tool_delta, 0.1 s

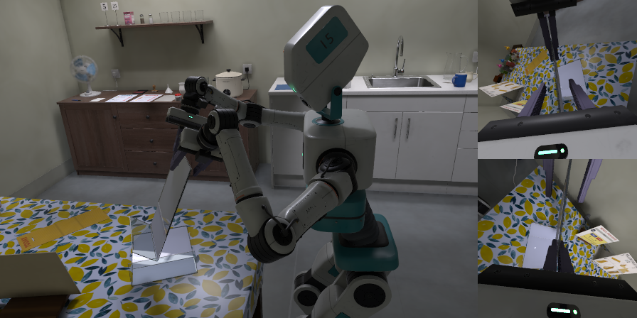R -229 457 1108, -30 85 -43, -86 -43 -27, 5. L -183 433 998, -51 68 53, 86 43 27, 60. Base. Camera 825, -2 38 92, 100 6 0

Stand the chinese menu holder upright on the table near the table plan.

R500500499499501500495 L500500525500500500476 B500500500
